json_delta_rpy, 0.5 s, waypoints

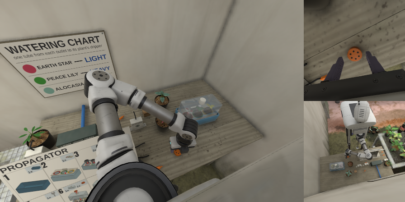R 397 -238 840, 1 0 -100, -25 -97 0, 59. Base. Camera 244 -28 1464, 62 -24 -74, -36 -93 0

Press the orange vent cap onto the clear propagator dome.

{"arm": {"position": {"x": -0.9, "y": -1.0, "z": -24.2}, "rotation": {"roll": -0.1, "pitch": 0.3, "yaw": -0.5}}, "base": {"forward": -0.1, "left": -0.4, "turn_left": 0.0}}
